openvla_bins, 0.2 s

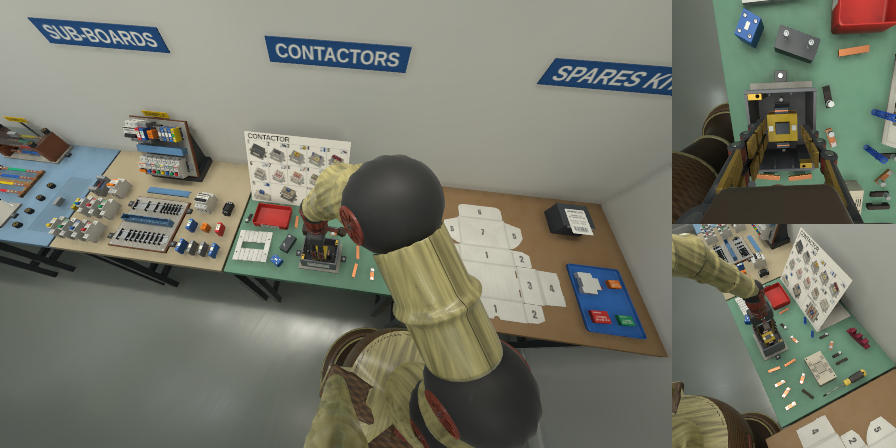R -60 89 911, -1 47 88, 14 -87 47, 56. Camera 929, 0 -47 -88

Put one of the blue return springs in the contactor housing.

130 106 126 128 129 130 53
